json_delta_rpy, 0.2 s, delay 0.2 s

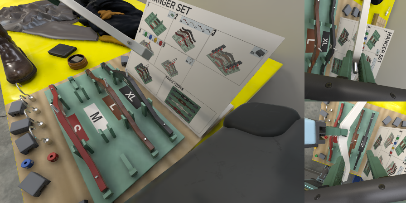R 555 -139 458, 13 18 -97, 59 -81 -7, 46. L 583 -64 337, 22 -65 -73, 11 -73 68, 13. Base. Head -34 52. Camera 218 -42 410, 51 -34 -79, -56 -83 0

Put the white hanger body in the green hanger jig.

{"left": {"position": {"x": -12.1, "y": 9.0, "z": -19.4}, "rotation": {"roll": 8.1, "pitch": 1.3, "yaw": -0.6}, "grip": 0.00}}
